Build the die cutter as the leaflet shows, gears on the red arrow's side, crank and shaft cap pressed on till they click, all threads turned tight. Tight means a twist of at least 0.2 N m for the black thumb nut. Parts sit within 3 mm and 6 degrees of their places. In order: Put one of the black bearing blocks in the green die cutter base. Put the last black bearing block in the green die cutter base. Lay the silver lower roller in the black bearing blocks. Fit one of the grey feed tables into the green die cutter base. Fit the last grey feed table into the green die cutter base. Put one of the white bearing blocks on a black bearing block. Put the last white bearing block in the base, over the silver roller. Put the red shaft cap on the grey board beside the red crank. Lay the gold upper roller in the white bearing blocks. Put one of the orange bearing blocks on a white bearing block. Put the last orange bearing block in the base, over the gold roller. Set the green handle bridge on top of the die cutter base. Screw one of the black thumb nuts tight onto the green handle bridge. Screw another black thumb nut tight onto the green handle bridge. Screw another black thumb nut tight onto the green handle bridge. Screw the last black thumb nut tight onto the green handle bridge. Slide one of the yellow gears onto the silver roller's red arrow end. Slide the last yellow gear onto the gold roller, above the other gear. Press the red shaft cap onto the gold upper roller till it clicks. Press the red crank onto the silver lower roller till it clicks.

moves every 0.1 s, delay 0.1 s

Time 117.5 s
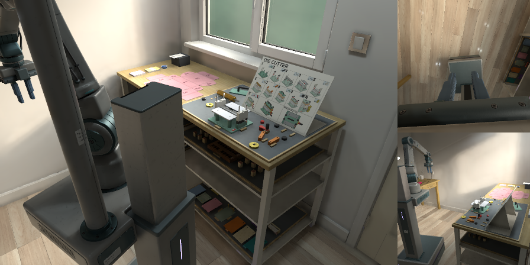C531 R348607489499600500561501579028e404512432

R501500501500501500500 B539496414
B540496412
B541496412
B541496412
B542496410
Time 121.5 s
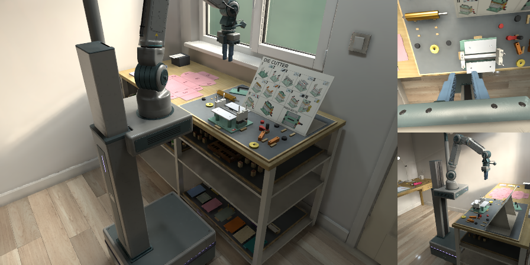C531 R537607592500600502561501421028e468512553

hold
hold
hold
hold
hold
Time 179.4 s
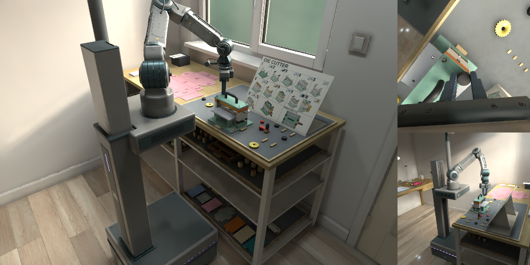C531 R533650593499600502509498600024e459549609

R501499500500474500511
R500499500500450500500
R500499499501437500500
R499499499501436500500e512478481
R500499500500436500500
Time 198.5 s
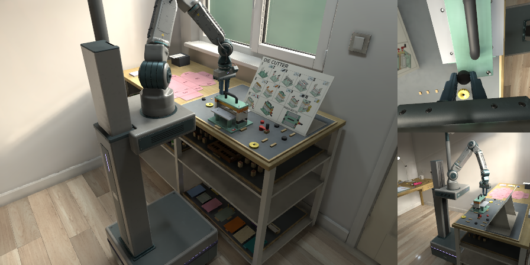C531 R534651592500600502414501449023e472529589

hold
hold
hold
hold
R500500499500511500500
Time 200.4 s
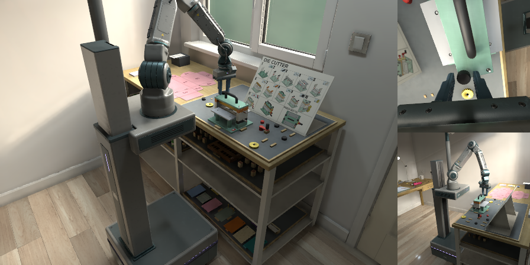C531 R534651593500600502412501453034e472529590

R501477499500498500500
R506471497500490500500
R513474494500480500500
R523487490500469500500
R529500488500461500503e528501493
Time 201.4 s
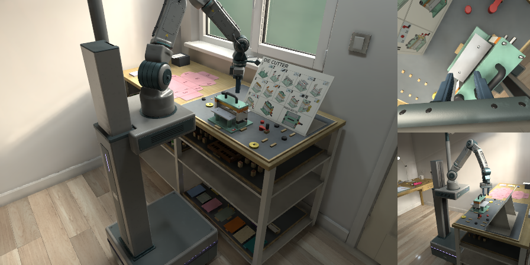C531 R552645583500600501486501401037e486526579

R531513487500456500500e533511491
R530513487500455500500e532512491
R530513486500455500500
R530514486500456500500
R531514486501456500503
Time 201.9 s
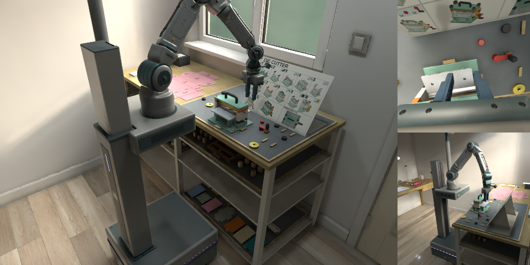C531 R567651575500600501559501420037e503531573

R531514486501456500500
R531513486500456500500
R530513486500456500500
R530514487500456500500e527517483
R531515486501456499500e527518482
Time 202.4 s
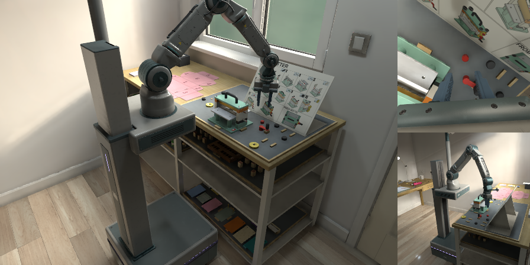C531 R583658568499600501599501484040e519539563

R530517487501456499500
R529519487501458499500
R526521488500463500500
R519521492500473500500
R511518496500483500500
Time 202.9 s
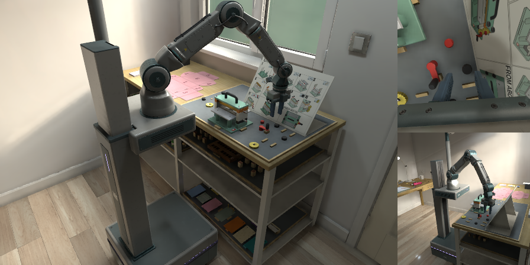C531 R597667560499600500585500552040e532549553

R504511498
R501504499500498499500
hold
hold
hold
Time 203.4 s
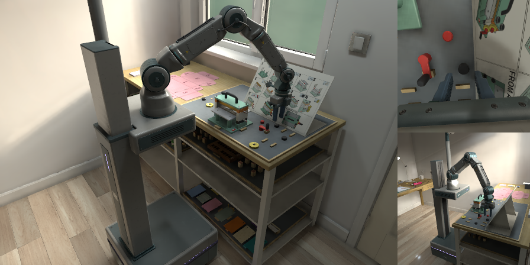C531 R599671559500600500580500561040e535554551

R499508500
R499517500
R499523500
R500521500
R500516500
R500510500
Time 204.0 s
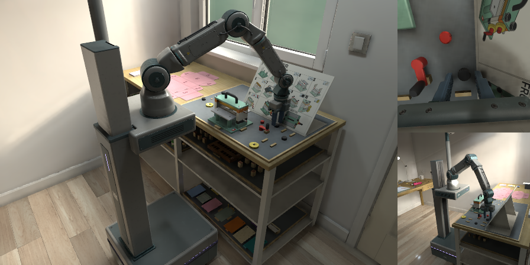C531 R599679559500600500580500561040e538558551

hold
R500508501500500501461
hold
hold
hold
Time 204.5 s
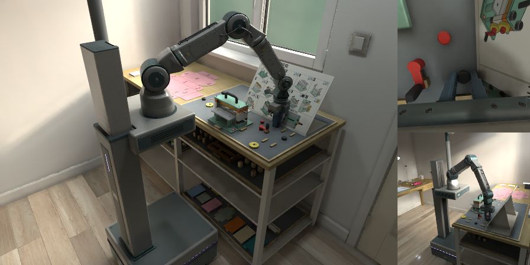C531 R599681559501600501580499561024e539559550

hold
hold
R499495500500499500500
R496484500500497500500
R486472500500490500500
R474467499500482500500e479465495
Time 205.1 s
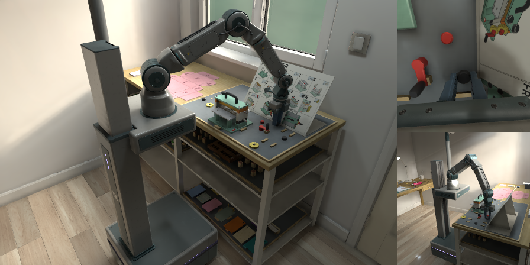C531 R598677559500600501578499563024e538557550

R466465499500477500500
R463464499500475501500
R462463499500474501500
R462464499500474501500
R461465499500474500500
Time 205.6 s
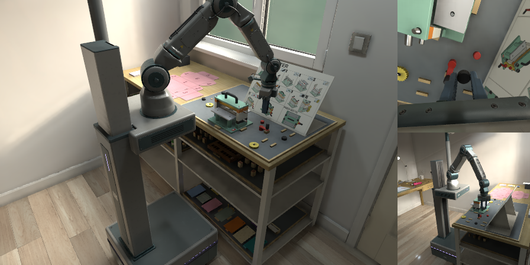C531 R580659560500600501546499589024e524538546

R460466499500473500500
R462470499500474500500
R466477499500477501500
R474489499500482501500
R483499499500488501500
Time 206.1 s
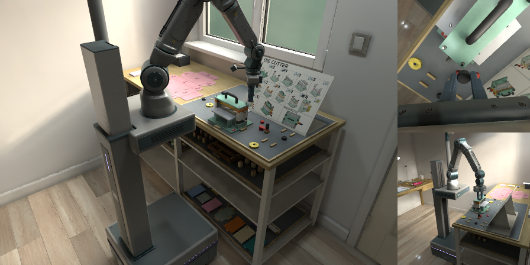C531 R561645560501600501504499600024e507523540

R492504500
R498502500
R500500500500500500500
R500500500
hold
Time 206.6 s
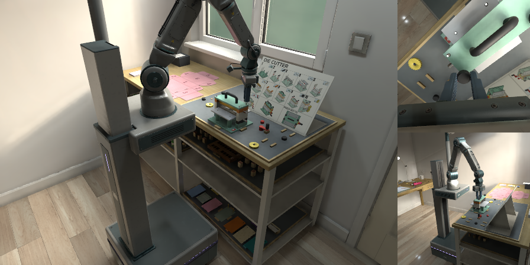C531 R558645560500600501496499600024e505521538

hold
hold
R500502500
R500505500500500499500
R500506500
R499506500
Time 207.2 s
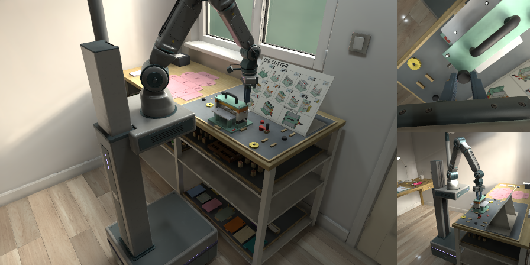C531 R558646560500600501496499600024e505521539

R500506500
R500505500
hold
R500500500
hold
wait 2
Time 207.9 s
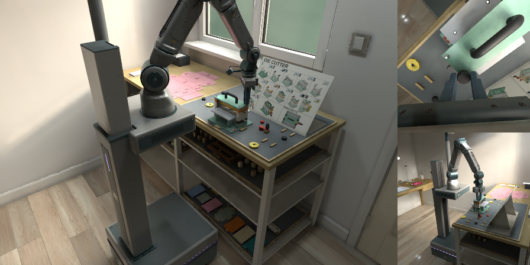C531 R558648560501600501496499600024e506522539

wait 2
R500500500500510500500
R500501500500529500500
R500502500500543500500
R500502499500549500500
R500502499500550500500
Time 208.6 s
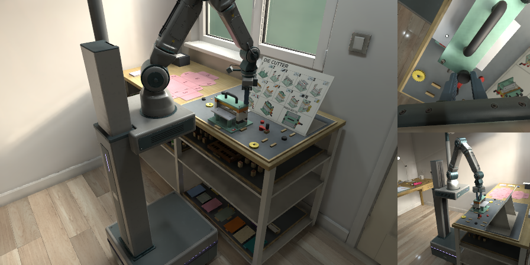C531 R558648560501600501529499596024e506522542

R500502499500550500500
R500502499500549500500
R500502498500549500500
R499502498500550500500
R499502498500550500500
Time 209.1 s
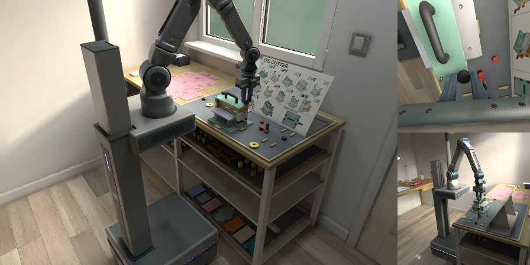C531 R558648560501600500591499541024e504522548

R499502498500550500500
R499502498500550500500
R499501497499550500500
R499502497499550500500
R499502497499550500500
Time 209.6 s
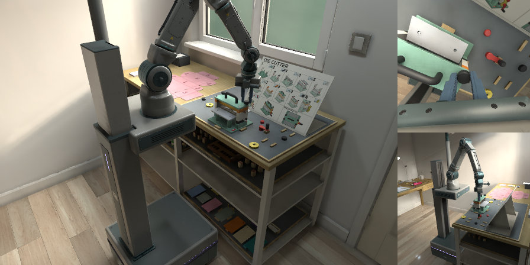C531 R558648561501600501590499456024e502523555

R498502497500550500500
R498502497500550500500
R498502497499550500500
R498502497499549500500
R498502497500549500500
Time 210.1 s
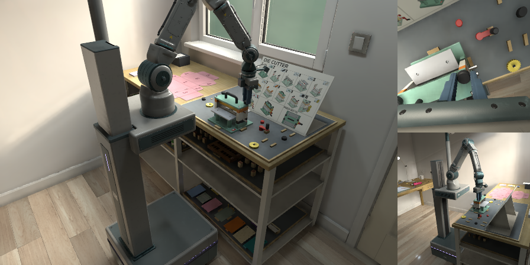C531 R558649561501600501525500403024e500524563

R498502497500550500500
R498502497500550500500
R498502497500550500500
R498502497500550500500
R498502497500550500500
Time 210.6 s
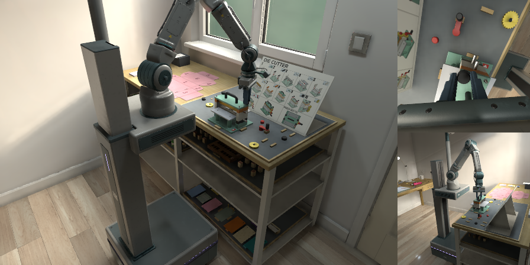C531 R558649560501600501443501418024e498527571

R498502497500550500500
R498502497500550499500
R498502497500550499500
R499501497500550499500
R499502497499550500500
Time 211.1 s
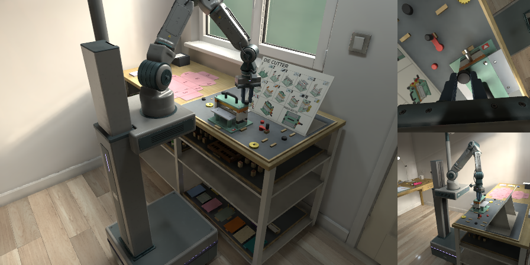C531 R558649561501600501400501491024e496531580

R499502497499550500500
R499502497499550499500
R499502497499549499500
R499501497500549499500
R499502497499550499500
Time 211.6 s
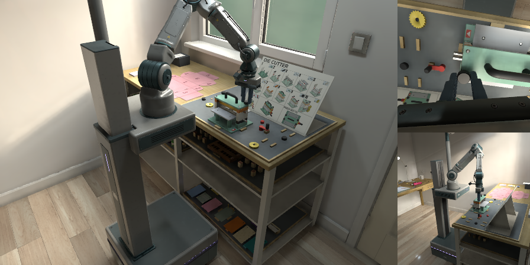C531 R558649561501600501422500563024e493538590

R499502496499550499500
R499502496499550500500
R499502496499550500500
R499501496499550500500
R500501496499541499500
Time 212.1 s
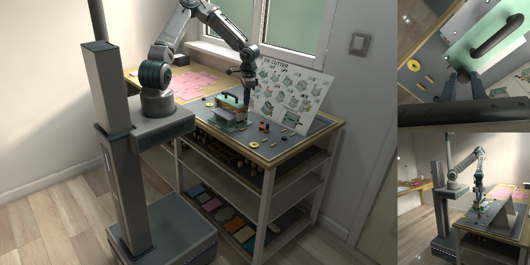C531 R558649561501600501497499600024e492546598

R500501496499523499500
R499501496499508500500
hold
hold
R500500499500500500500
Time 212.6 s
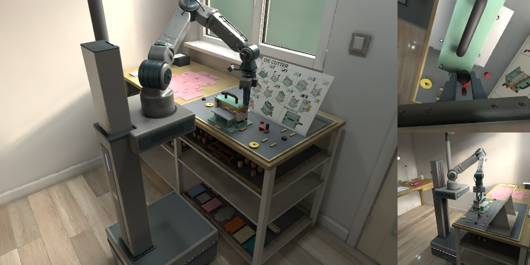C531 R558649561501600501542499591024e491549602

hold
hold
hold
R500500500
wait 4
R500501497500476501510
R499501495500451501500
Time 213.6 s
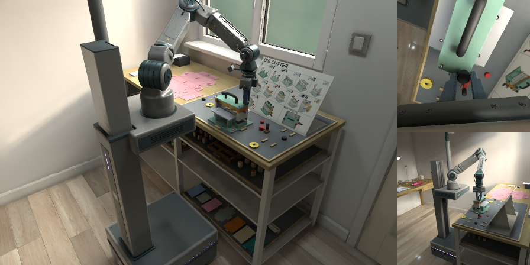C531 R558649561501600501542499591024e491549602

R500501496500438501500
R499500499500437501500e505480479
R500500500500436501500
R500500500500436501500
R500500499501437501500
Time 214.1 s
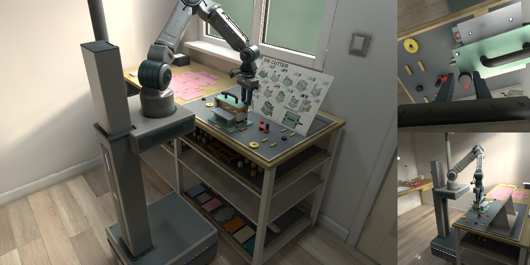C531 R558649560500600500448500585034e493540592

R500501500501437501500e507484477
R500501500500437501500
R500500500500437501500
R500500500501437501500
R500500499501437500500
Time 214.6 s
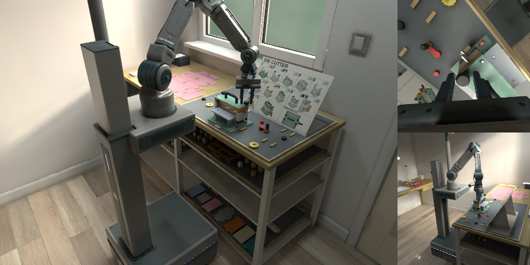C531 R558650560500600501400500492034e497531579

R500500500500437500500
R500500500500437500500
R500500500500437501500e507493480
R500501500500437501500
R499501500500437501500
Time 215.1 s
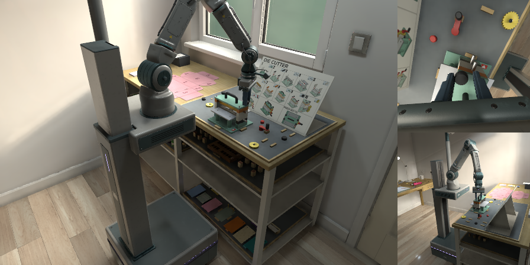C531 R558650560500600501453501412034e500526567

R499500500501437500500
R500500499501437500500
R500500500500437500500e505497483
R500500500500438500500
R500500500500438500500
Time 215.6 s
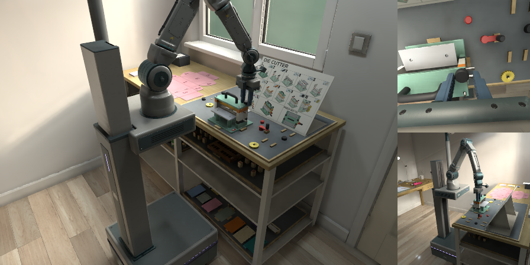C531 R558650559500600501566500425034e503523556

R500501499500437501500
R500501500500445501466
R500500501500486500500
R498500500500531500500
R498500500500558500500
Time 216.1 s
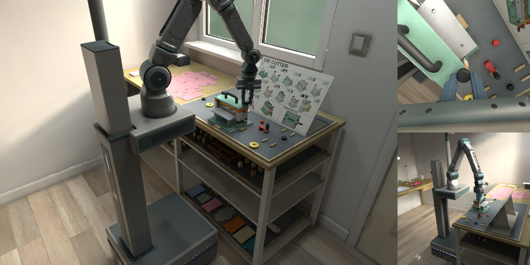C531 R558650559500600500600500501024e505523549

R499500500500564500500e493502522
R500500500500564500500
R501500500500563500500
R502500499499564500500
R502500498499564500500
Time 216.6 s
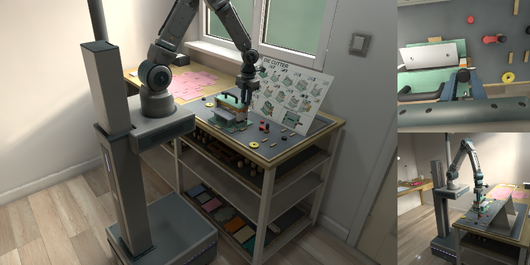C531 R557650560500600501551501414023e502524559

R503500497499564499500
R503500496499564499500
R503500495499564499500
R503500494498564499500
R503500493498564500500
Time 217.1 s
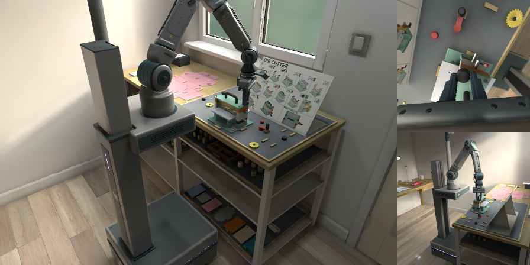C531 R557650561499600502446502416023e500527569

R502500493498564500500e493514528
R501500492498564500500
R500500492498564500500
R499500492498564500500
R498500492498564500500
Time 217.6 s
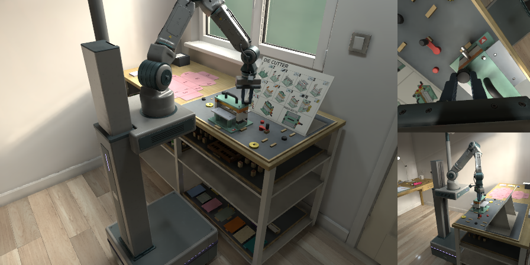C531 R558650562500600503401500511023e497533581

R498500492498564501500
R497500492498564501500
R496500493498563501500
R496500494498563501500e494525527
R496500494498564502500
